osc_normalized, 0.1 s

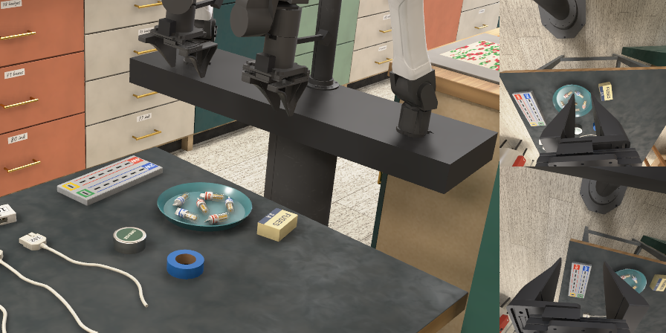R 321 -102 190, 2 -5 -100, -7 100 -6, 75. L 361 173 189, 6 -2 -100, 1 100 -2, 29. Camera 1528 945 697, -74 -53 -41, -61 79 8

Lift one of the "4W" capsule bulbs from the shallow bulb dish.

[0.000, 0.000, 0.000, 0.000, 0.000, 0.000, -1.00, 0.131, -0.022, -0.040, 0.018, -0.030, -0.057, 0.23]
